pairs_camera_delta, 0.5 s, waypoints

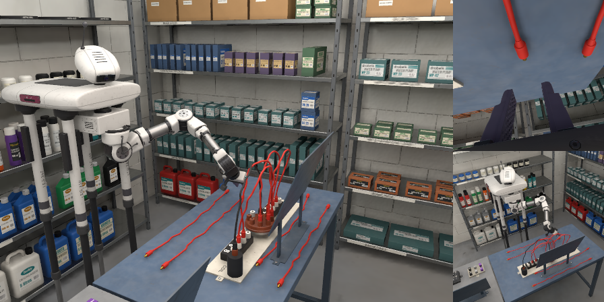R 72 171 1880, 32 50 80, -89 -14 44, 32. Base. Camera 835, -1 -95 -31

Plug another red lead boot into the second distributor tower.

position x=-6 y=+36 z=+6 rotation rx=+2.1 ry=+1.8 rz=+0.6
